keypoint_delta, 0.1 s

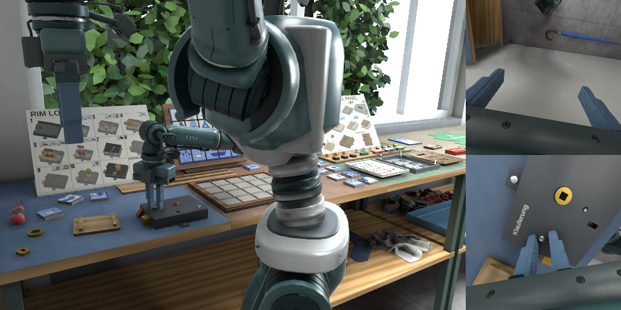R -212 409 1012, 0 100 0, 93 0 -36, 18. L -217 93 507, 1 100 0, 43 0 -90, 110. Base. Camera 452, 0 25 97, 100 -2 0

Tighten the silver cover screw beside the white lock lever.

R499501501494500487509500518 L500500500 B500500500
